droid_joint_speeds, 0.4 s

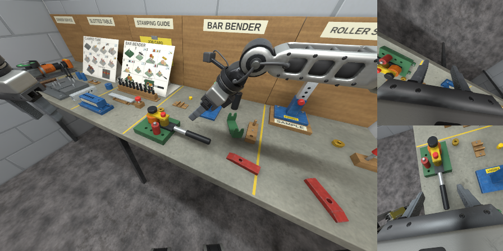R joints 104 44 -97 110 -84 54 7, 470 -57 171, 30 50 -81, 86 -51 0, 80. L joints 114 75 -96 104 -83 97 -161, 423 377 199, 16 -3 -99, 17 98 0, 55. Torso joints 392. Base. Head -3 42. Camera 123 -4 412, 74 -4 -67, -5 -100 0

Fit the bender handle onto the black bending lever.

done
